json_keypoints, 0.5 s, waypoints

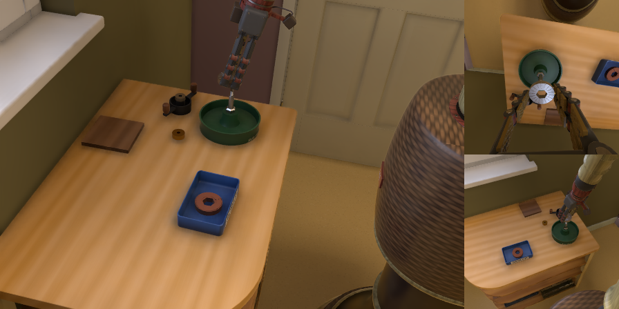R 572 -174 880, 24 6 -97, -21 98 1, 56. Base. Camera 349 853 1479, 15 -76 -63, -97 -25 7
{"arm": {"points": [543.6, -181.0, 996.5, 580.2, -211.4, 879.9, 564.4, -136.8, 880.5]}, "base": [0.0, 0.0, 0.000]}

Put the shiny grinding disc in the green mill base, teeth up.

{"arm": {"points": [536.9, -185.2, 996.5, 572.3, -212.1, 879.9, 557.8, -145.2, 880.2]}, "base": [0.2, 0.0, 0.000]}
